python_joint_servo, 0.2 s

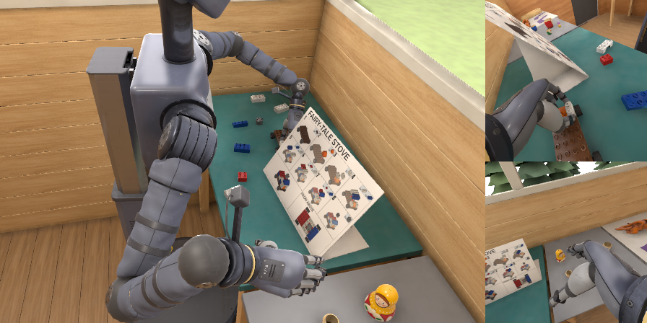R joints -29 38 88 130 -78 98 -143, 258 -441 1142, 30 64 -71, 90 -43 0, 96, tips 15 -12 123, 21 106 124, 4 106 125, -13 107 122, -28 104 102. L joints 53 61 -78 89 117 -65 -68, 412 268 832, -28 -4 -96, -8 100 -1, 14, tips 15 -27 124, 17 -68 125, 7 -45 63, -10 -43 56, -22 -42 51. Torso joints 732. Base. Camera 107 -822 1723, 10 74 -67, 99 -9 5
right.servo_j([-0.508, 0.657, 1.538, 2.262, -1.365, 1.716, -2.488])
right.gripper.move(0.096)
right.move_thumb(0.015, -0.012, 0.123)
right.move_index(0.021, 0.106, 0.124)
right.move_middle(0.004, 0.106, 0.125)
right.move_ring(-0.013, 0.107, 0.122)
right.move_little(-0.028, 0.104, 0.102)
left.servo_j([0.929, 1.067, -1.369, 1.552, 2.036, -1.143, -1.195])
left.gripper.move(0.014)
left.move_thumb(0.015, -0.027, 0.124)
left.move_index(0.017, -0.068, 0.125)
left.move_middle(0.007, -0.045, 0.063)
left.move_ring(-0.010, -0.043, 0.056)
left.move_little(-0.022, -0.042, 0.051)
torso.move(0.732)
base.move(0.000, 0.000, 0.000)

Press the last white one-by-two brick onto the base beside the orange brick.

right.servo_j([-0.508, 0.662, 1.542, 2.260, -1.362, 1.718, -2.483])
left.servo_j([0.966, 1.074, -1.416, 1.561, 2.055, -1.130, -1.197])
left.gripper.move(0.015)
left.move_thumb(0.015, -0.026, 0.124)
left.move_index(0.017, -0.070, 0.125)
left.move_middle(0.007, -0.045, 0.062)
left.move_ring(-0.011, -0.042, 0.056)
left.move_little(-0.021, -0.041, 0.052)
torso.move(0.730)
